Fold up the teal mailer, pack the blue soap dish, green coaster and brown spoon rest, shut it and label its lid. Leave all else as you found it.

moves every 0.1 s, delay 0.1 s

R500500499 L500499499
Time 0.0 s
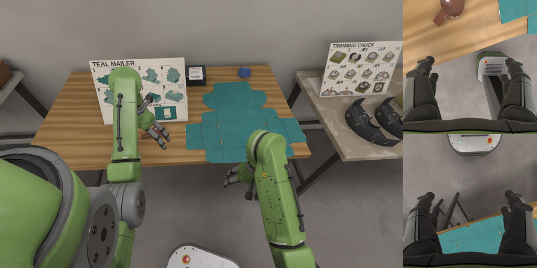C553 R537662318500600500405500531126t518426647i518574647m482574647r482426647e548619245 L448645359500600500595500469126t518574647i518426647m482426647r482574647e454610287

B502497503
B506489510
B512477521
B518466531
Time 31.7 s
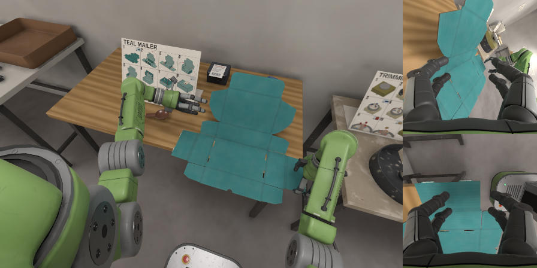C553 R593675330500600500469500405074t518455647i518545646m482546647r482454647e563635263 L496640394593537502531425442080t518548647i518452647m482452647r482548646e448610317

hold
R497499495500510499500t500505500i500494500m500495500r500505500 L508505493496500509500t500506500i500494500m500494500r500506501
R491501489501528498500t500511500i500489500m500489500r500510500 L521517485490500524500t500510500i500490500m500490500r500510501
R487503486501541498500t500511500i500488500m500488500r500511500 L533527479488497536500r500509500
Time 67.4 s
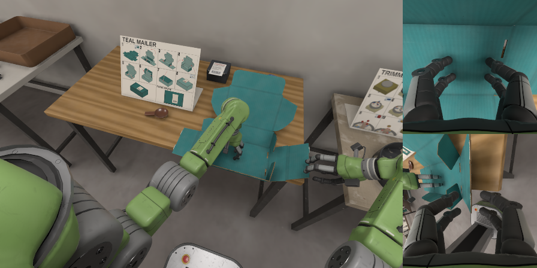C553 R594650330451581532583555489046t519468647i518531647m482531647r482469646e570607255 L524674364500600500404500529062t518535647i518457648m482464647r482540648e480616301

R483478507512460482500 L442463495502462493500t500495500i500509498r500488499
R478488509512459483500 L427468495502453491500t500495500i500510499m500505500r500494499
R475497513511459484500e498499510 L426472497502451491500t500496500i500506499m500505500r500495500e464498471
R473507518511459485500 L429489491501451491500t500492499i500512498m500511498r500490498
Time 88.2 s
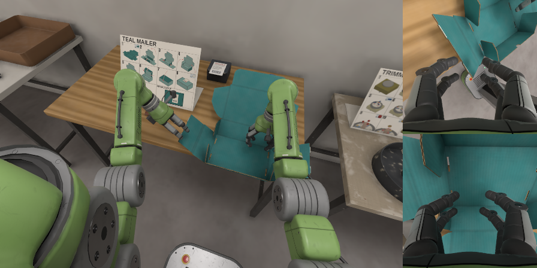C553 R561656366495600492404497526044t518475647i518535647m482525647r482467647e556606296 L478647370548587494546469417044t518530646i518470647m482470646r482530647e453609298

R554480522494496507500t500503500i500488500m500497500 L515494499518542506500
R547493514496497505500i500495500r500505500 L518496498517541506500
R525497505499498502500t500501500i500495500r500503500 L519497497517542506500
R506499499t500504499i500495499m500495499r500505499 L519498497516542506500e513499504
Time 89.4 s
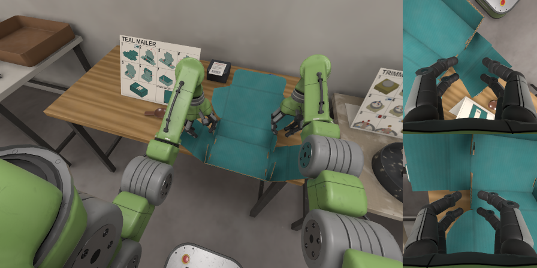C553 R577651373488598485403492522028t518478647i518522647m482522646r482478646e567593307 L500645369510600500402510483044t518530646i518470647m482470646r482530647e468608300

L518497497509544508500e513502498
L514498497507534507500e509501498
L506499498503517504500
hold
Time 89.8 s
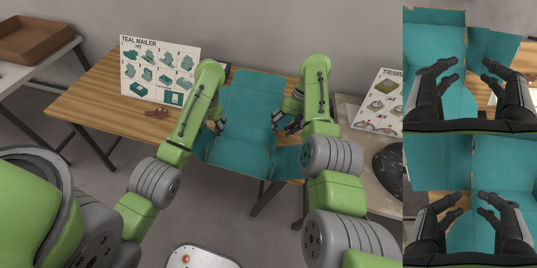C553 R577651373488598485403492522028t518478647i518522647m482522646r482478646e566593307 L505644368502600506405500530044t518530646i518470647m482470646r482530647e472607299

hold
hold
hold
hold
R499498496 L500499498
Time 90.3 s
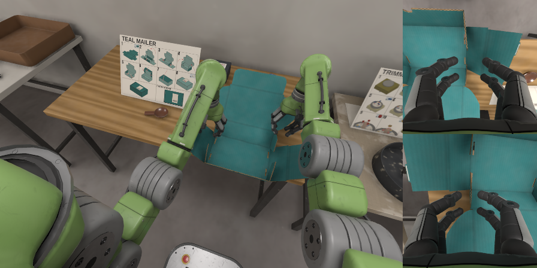C553 R577651373488598485403492522028t518478647i518522647m482522646r482478646e567593307 L505644368502600506405500531044t518530646i518470647m482470646r482530647e472607299

L499499497
R499498497
hold
R500499498
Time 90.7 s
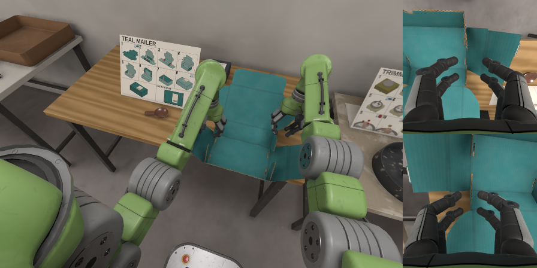C553 R577650372488598485403492522028t518478647i518522647m482522646r482478646e566593306 L505644368502600506405500530044t518530646i518470647m482470646r482530647e472607298

hold
R499501498500501500500
R495505496499503498500
R493512495499504496500
R494520494
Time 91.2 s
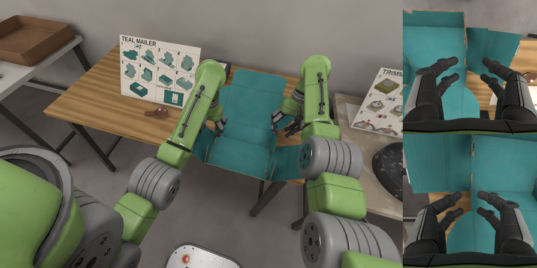C553 R576652371490598484403494525028t518478647i518522647m482522646r482478646e565595305 L505644368502600506405500530044t518530646i518470647m482470646r482530647e472607298

R496525494
R497528494
R498524495
R498513496
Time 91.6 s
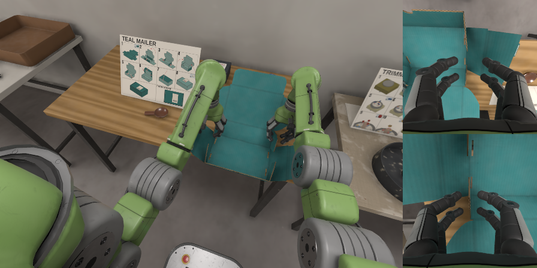C553 R575663370491598484403495526028t518478647i518522647m482522646r482478646e564602304 L505644368502600506405500530044t518530646i518470647m482470646r482530647e472607299

R499503498
hold
Rt500504500i500495500m500496500r500504500
Rt500505500
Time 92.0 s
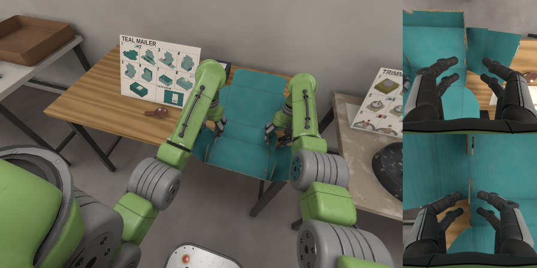C553 R575665369491598484403495526027t518479647i518521647m482521646r482479646e564603303 L505644368502600506405500530044t518530646i518470647m482470646r482530647e472607299

Rt500505500i500495500m500495500r500504500
Rt500505500i500495500m500495500r500504500
Rt500505500i500495500m500495500r500504500
Rt500505500i500495500m500495500r500504500
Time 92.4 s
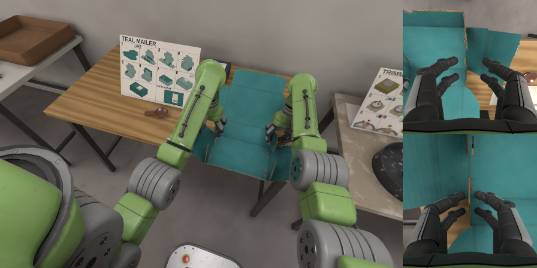C553 R575665369491598485403495526013t518486647i518515647m482515646r482484646e564603303 L505644368502600506405500530044t518530646i518470647m482470646r482530647e472607298

Rt500505500i500495500m500495500r500505500
Rt500505500i500495500m500495500r500504500
Rt500505500i500495500m500495500r500505500
Rt500505500i500494500m500495500r500505500
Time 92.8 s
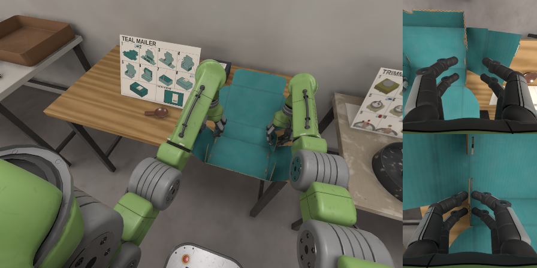C553 R575665369491598485403495526002t518492647i518509647m482510647r482489646e564603303 L505644368502600506405500530044t518530646i518470647m482470646r482530647e472607299

Rt500502500i500495500m500495500r500505500
Rt500499500i500499499m500500499r500505500
Rt500504498i500494497m500495498r500503498
Rt500511495i500486493m500487494r500512494
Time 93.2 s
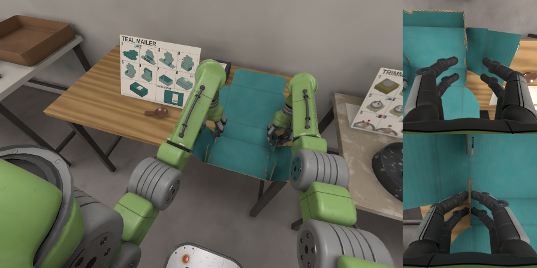C553 R575665369491598484403495526000t518492647i518508647m482508647r482492647e564603303 L505644368502600506405500530044t518530646i518470647m482470646r482530647e472607299

Rt500516492i500478489m500479489r500519489
Rt500517491i500476487m500477487r500521488
R499499497m500478488
R497499494500501499500
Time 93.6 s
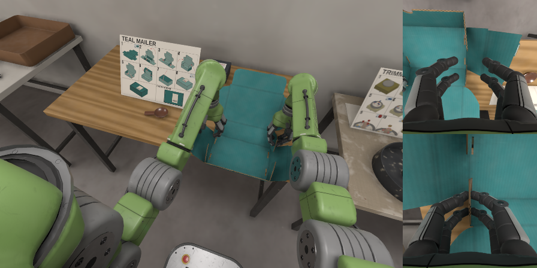C553 R575665369491598484404495526000t518494646i518507647m482506646r482493646e564603303 L505644368502600506405500530044t518530646i518470647m482470646r482530647e472607298

R496501491502502497500
R495501489509502495500
R494502487514503493500
R493504486516503493500
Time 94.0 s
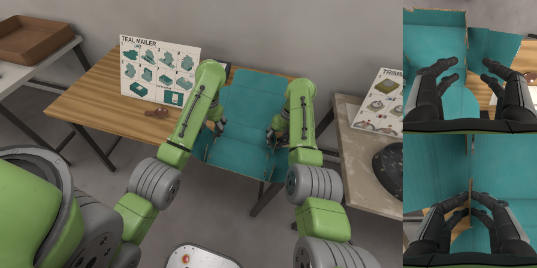C553 R573665366497600496404499529000t518494646i518507647m482506646r482493646e560613293 L505644368502600506405500530044t518530646i518470647m482470646r482530647e472607298

R494505487516502493500
R495506487517501494500
R496507488517501494500
R496509488516500494500
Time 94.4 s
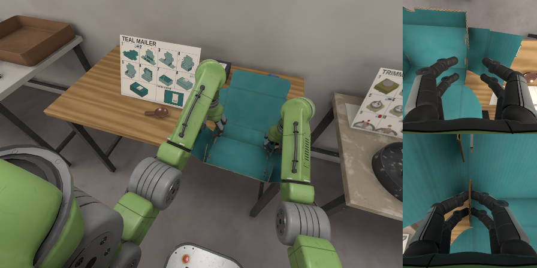C553 R571667362507598521405500531000t518494646i518507647m482506646r482493645e556627276 L505644368502600506405500530044t518530646i518470647m482470646r482530647e472607299

R497510489516500495500
R497511489517500495500
R498510491514500495500
R499507495508500497500
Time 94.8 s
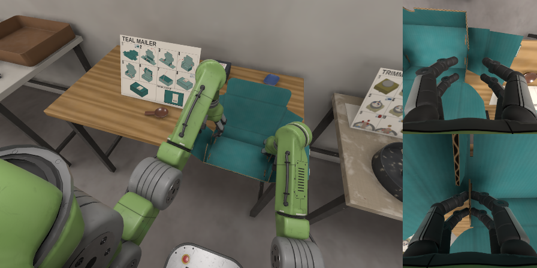C553 R570670359514589543405500531000t518494646i518507647m482507646r482494645e552637259 L505644368502600506405500530044t518530646i518470647m482470646r482530647e472607300

hold
hold
L500515502500501500500
L500531503500502500500
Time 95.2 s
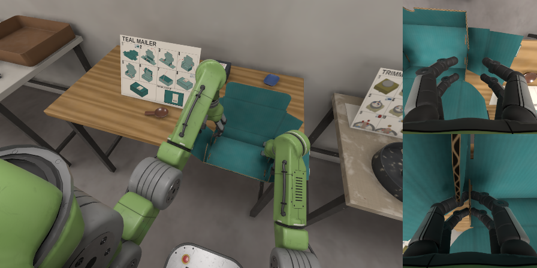C553 R570670359514588545405499531000t518494646i518507647m482506646r482493645e552638257 L505646369502600506405500531044t518530646i518470647m482470646r482530647e472609300

L500539504500502500500
L500537504501502499500
L500531502
L500525500
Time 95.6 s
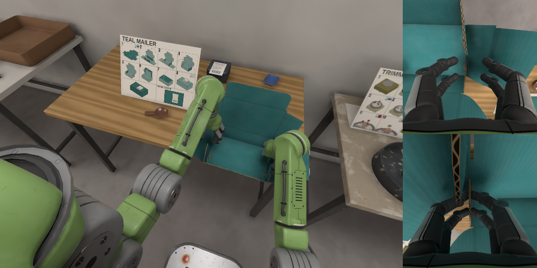C553 R570670359514588545405500531000t518494646i518507647m482506646r482493645e552638257 L505661371502600506406500533044t518530646i518470647m482470646r482530647e472617299

L500522499
L501520499t500498500i500503500m500502500r500497500
L503513498t500492500i500509500m500508500r500492500
L505504498t500488500i500511500m500512500r500488500
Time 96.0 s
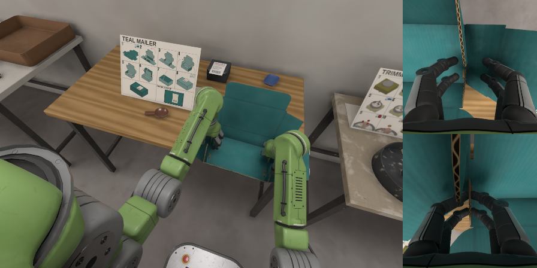C553 R570670359514588545405500531000t518494646i518507647m482506646r482493645e552638257 L506669370503600506406500533038t518527646i518473647m482472646r482527647e471621298

L506500497t500497499i500505499m500505499r500495499
L506500497t500499500i500501500m500501500r500499500
Rm500479489r500519490 L506500497t500497500i500503500m500503500r500497500
L507500497t500496500i500505499m500505499r500495499
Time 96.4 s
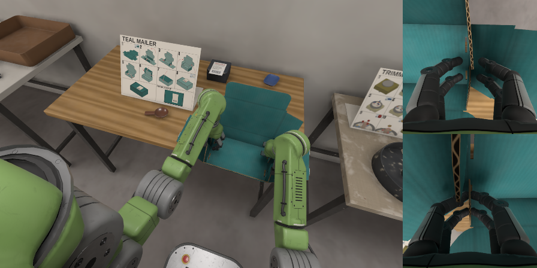C553 R570670359514588545405500531000t518494646i518507647m482506646r482493645e552638257 L508670369503600507406500533026t518521646i518479647m482479646r482522646e472621298

L507501497t500499500i500502500m500501500r500498500
L506501498t500496500i500504500m500504500r500496500
Lm500503501
L499499500i500504500r500496500
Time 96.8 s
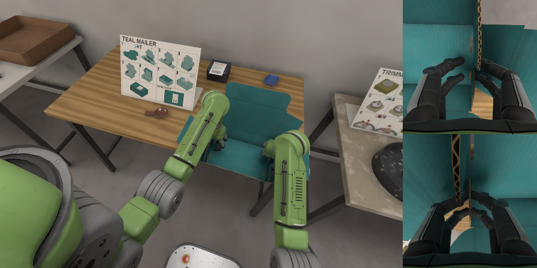C553 R570670359514588545405500531000t518494646i518507647m482506646r482493645e552638257 L510670369503600507406500533017t518516646i518483646m482483646r482517646e473621298

L497499500t500496500i500504500m500504500r500495500
L497500500t500496500i500504500m500505500
L497500500t500496500i500504500m500505500r500496500
L497500500t500496500i500504500m500505500r500495500
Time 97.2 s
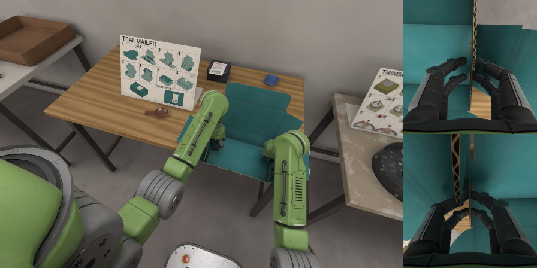C553 R570670359514588545405500531000t518494646i518507647m482506646r482493645e552638257 L509670369503600507406500533008t518512646i518488646m482488647r482512646e473621298

Lt500496500i500504500m500505500r500495500
Lt500496500i500505500m500505500r500495500
L500499500t500496500i500505500m500505500r500495500
Lt500501500i500501500m500501500r500499500
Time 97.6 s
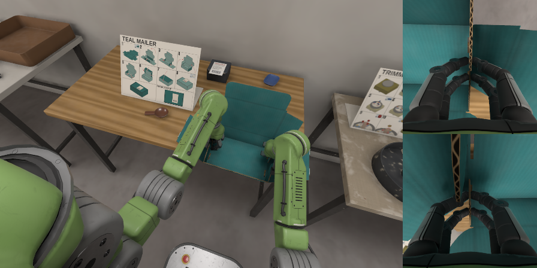C553 R570670359514588545405499531000t518494646i518507647m482506646r482493645e552638257 L509670369503600507406500533000t518508647i518492647m482492647r482508647e472621298

Lt500497498i500505497m500506497r500494497
Lt500493496i500510494m500511494r500489494
Li500509496
Lr500490496
L500500500t500494498
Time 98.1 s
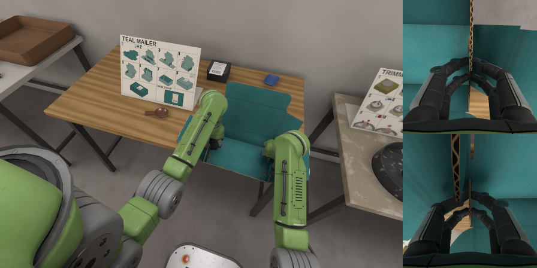C553 R570670359514588545405499531000t518494646i518507647m482506646r482493645e552638257 L509670369503600507406500533000t518508646i518493646m482493646r482507646e472621298

L501504502
L502507504m500509496
L503510504
L503514504
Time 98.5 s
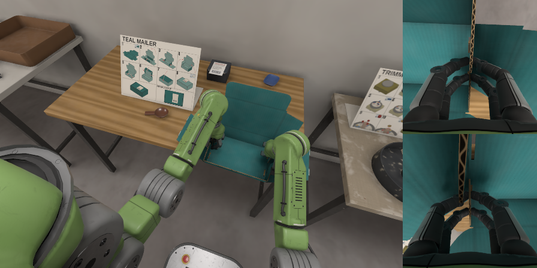C553 R570670359514588545405499531000t518494646i518507647m482506646r482493645e552638258 L510672371503600507406500533000t518507646i518493646m482493646r482508646e473622299

L503515503
L503515502500500502500
L505513499502500507500
L507510496504500512500
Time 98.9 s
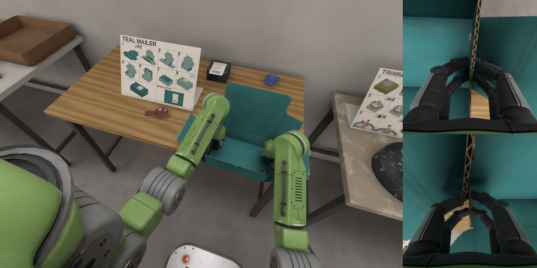C553 R570670359514588546405500531000t518494646i518507647m482506646r482493645e552638257 L511676372499600508406496533000t518508646i518493646m482494646r482508646e475623300

L509508495505500515500
L508509495505500515500
L505511496503500511500m500507498r500489495
L502513497501500506500
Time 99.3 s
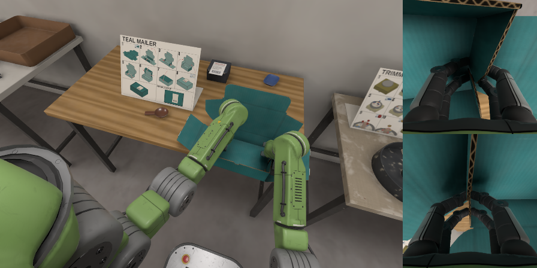C553 R570671359515588546405500531000t518493646i518507647m482506646r482493645e552638257 L514678372480597515408476532000t518508647i518494645m482495645r482509647e481622300

L500512497t500493497i500506498m500505499
Li500506498m500507497r500488495
hold
L498510498
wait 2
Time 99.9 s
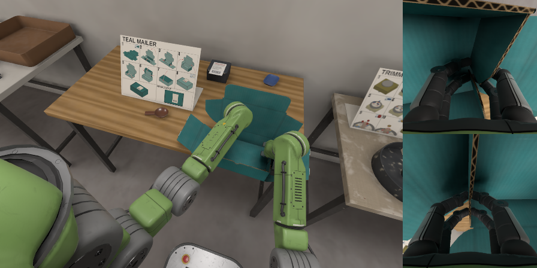C553 R570671359514588546405500531000t518493647i518507647m482507646r482493645e552638258 L514678372478596515409474532000t518510647i518496644m482496644r482510647e482622301

Lt500488495i500511496m500512495r500482492
Rt500513494i500481491m500484493r500514494 Lt500483492i500517492m500518491r500476488
Rt500505498i500493497m500494498r500505498 Li500518491m500519490r500475487
Rt500499500i500501500m500501500r500499500
Rt500499500m500501500r500499500
Rt500498500i500502500m500501500r500499500
R500500500499500500500t500498500m500501500r500498500
Rt500494499i500506499m500505499r500494500
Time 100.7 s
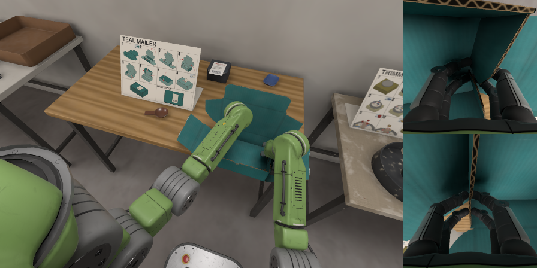C553 R570671359514588545405500531003t518491647i518510647m482509646r482491646e552638258 L514678372478596515409474532000t518510647i518496644m482496644r482510647e482622301

Rt500492500i500509499m500510500r500490501
Rt500493500r500493501
Ri500505500m500505501
hold
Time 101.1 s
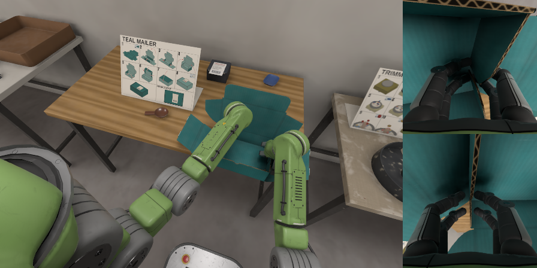C553 R570671359514588545405500531018t518483647i518517646m482518646r482483646e552638258 L514678372478596515409474532000t518510647i518496644m482496644r482510647e482622301

Rr500499500
R499497499
R498485495498500500500
R497473489496500501500
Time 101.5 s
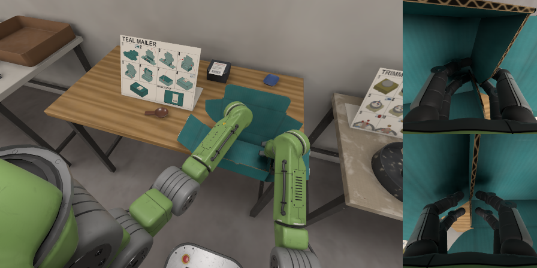C553 R570668358514589544405500531020t518482647i518518647m482518647r482482646e552637258 L514678372478596515409474532000t518510647i518496644m482496644r482510647e482622301

R497466487496500502500
R497467487496500502500
R498479492497500501500
hold
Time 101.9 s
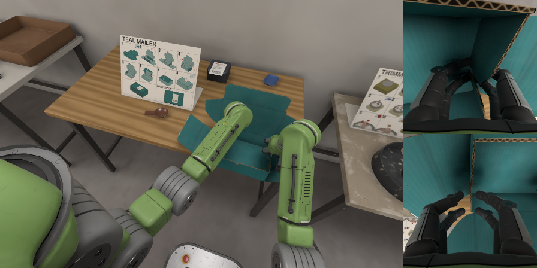C553 R569656353513591540405500531020t518482647i518518647m482518647r482482646e552633260 L514678372478596515409474532000t518510647i518496644m482496644r482510647e482622301

hold
R500500500499500500500
hold
hold
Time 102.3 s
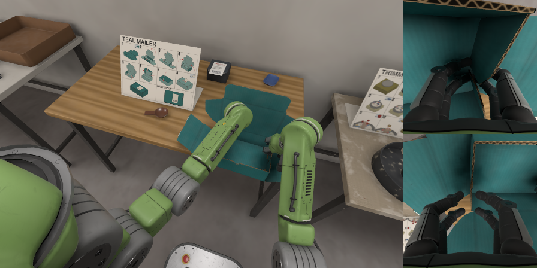C553 R569656353512591539405500531020t518482647i518518647m482518647r482482646e552633260 L514678372478596515409474532000t518510647i518496644m482496644r482510647e482622301

hold
hold
R499500501
R499500502
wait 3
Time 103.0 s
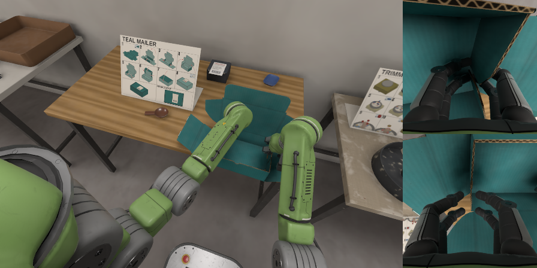C553 R569656353512591539405500531020t518482647i518518647m482518647r482482646e552633261 L514678372478596515409474532000t518510647i518496644m482496644r482510647e482622301

R487484510497500502500t500494500i500505500m500505500r500494500
R475468519493501504500t500489500i500511500m500511500r500489500e497476538
R469460524492502504500t500489500i500511500m500511500r500489500 Le499508498
R469461524492501503500
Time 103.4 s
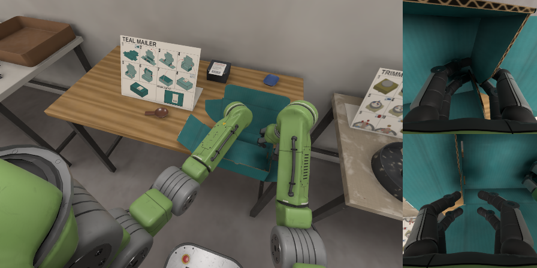C553 R561646359509594532405498532038t518473647i518527647m482526647r482474646e551625273 L514679372478596515409474532000t518510647i518496644m482496644r482510647e482623301

R473467520494501502500
R485481511497500501500
R495495503499500500500
hold
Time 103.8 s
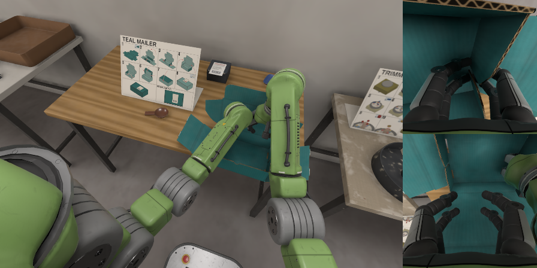C553 R554637364508596526406499533044t518470647i518530647m482530647r482470646e549615281 L514679372478596515409474532000t518509647i518496644m482496644r482510647e482623301

hold
hold
R500500500
R502497501500500502500
R504493501500500504500
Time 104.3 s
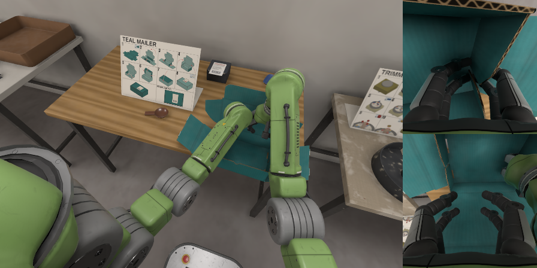C553 R554637364508596526406499533044t518470647i518530647m482530647r482470646e549615282 L514679372478596515409474532000t518509647i518496644m482496644r482510647e482623301

R505490502500500506500
R506490502500500507500
R508491508500501506500
R509496517
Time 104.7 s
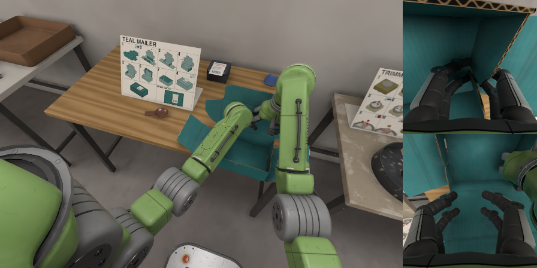C553 R556634365500597526406491533044t518470647i518530647m482530647r482470646e553611284 L514679372478596515409474532000t518509647i518496644m482496644r482510647e482623301

R509499525
R509501527
R507500522
hold
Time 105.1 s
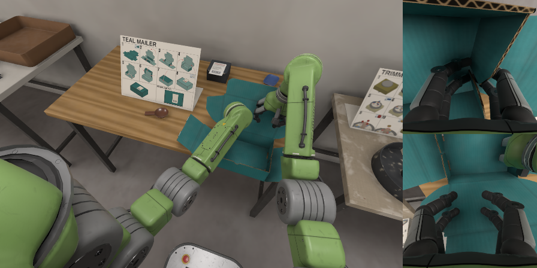C553 R560633375498597525407489534044t518470647i518530647m482530647r482470646e555607292 L514679372478596515409474532000t518509647i518496644m482496644r482510647e482623301

R499499497
R494499484
R491499477
R490500474
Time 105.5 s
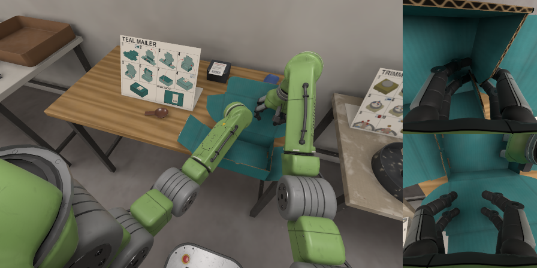C553 R559633372498597526407489534044t518470647i518530647m482530647r482470646e554609287 L514679372478596515409474532000t518509647i518496644m482496644r482510647e482623300

R492500479
R495500489
hold
hold
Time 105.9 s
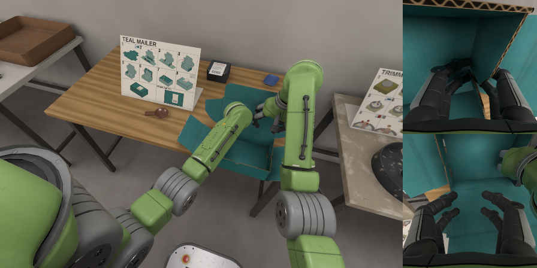C553 R557633366499596526407489534044t518470647i518530647m482530647r482470646e553611283 L514679372478596515409474532000t518509647i518496644m482496644r482510647e482623301

hold
R510504492495515508500t500506500i500494500m500494500r500505500
R522507484490531517500t500512500i500489500m500489500r500511500
R528509480487539520500t500506500i500494500m500495500r500505500
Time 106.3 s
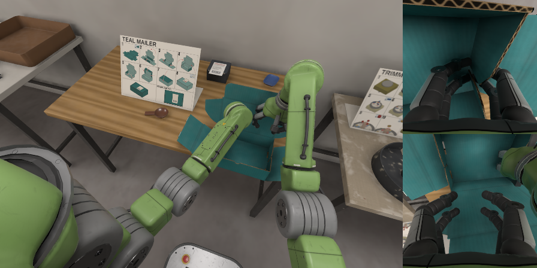C553 R559634363495597522414484548038t518473647i518528647m482527647r482473646e556608281 L514679372478596515409475532000t518509647i518496644m482496644r482510647e482623301

R527510480486540520500t500505498i500492498m500492498r500508498e520484494 Le499505498
R526511481485539519500t500503500i500498500m500498500r500501500
R525511482484539519500t500502500i500498500m500498500r500501500
R525510483483539518500t500506498i500491497m500491497r500508497
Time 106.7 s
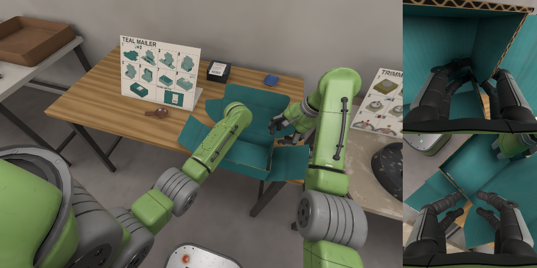C553 R570638355475596510460480590023t518481646i518520646m482520646r482480646e564601279 L514679372478596515409474532000t518509647i518496644m482496644r482510647e482624301

R526510484483539518500t500501500i500499500m500499500r500501500
R527509485483538518500t500502500i500498500m500498500r500502500e523491498
R528509485482538518500t500506498i500492497m500492497r500508498e525499499
R528509486481537518500t500499501i500501501m500501501r500499501e526504499
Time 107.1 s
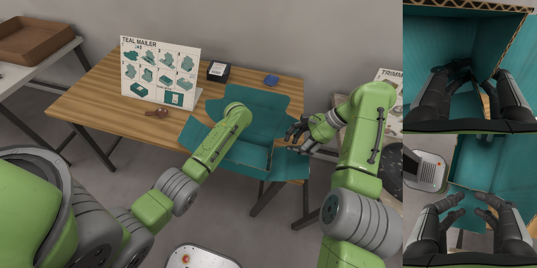C553 R581642348454589507518502598017t518484646i518517646m482517646r482483645e574597277 L514679372478596515409474532000t518509647i518496644m482496644r482510647e482624301

R527510486480536519500r500498502e526506498
R526511486479536519500e526508497 Le499501498
R525512486478536520500e524511494
R522515486478535521500
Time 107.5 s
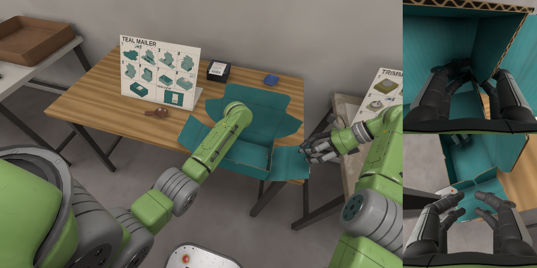C553 R592646342435576511559540570019t518483647i518517646m482517646r482482647e584600275 L514679372478596515409474532000t518509647i518496644m482496644r482510647e481624301

R519518486478534521500
R517521486478533522500
R514525485478532523500
R512528485477531525500
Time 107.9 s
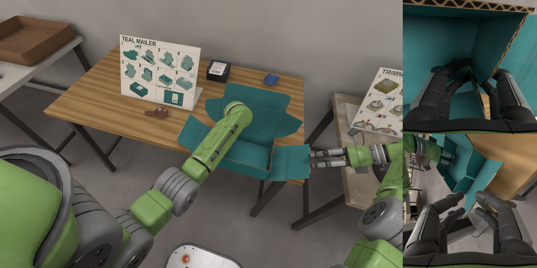C553 R600653337422558525562576519019t518482647i518517646m482517646r482482647e593601271 L514678372478596515409474532000t518509647i518496644m482496644r482510647e481623301

R509528485479528524500
R505518490487517515500
hold
hold
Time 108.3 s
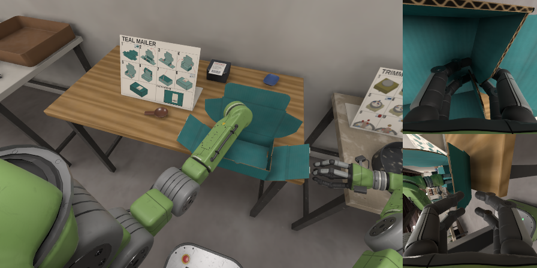C553 R603662332418543538538590481019t518482647i518517646m482517646r482482647e595607267 L514678372478596515409474532000t518509647i518496644m482496644r482510647e481623301

R498500501500500499500
hold
hold
R492505501500501500500t500501500i500499500m500499500r500502500
